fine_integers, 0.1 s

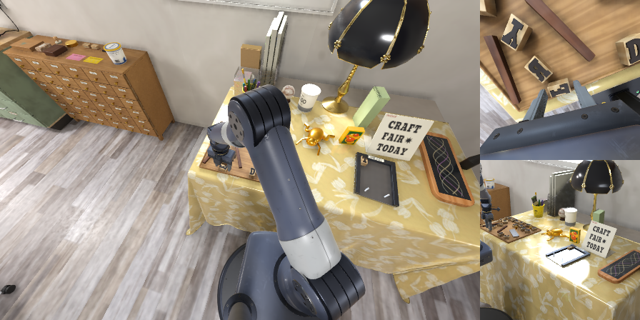R 419 365 36, 0 0 -100, -16 -99 0, 54. Base. Camera 9 174 751, 54 15 -83, 26 -96 0
41930,36528,3615,-31314,2445,2,5392,0,0,0

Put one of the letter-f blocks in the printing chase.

41900,36533,3269,-31304,2436,-15,5392,-7,3,5
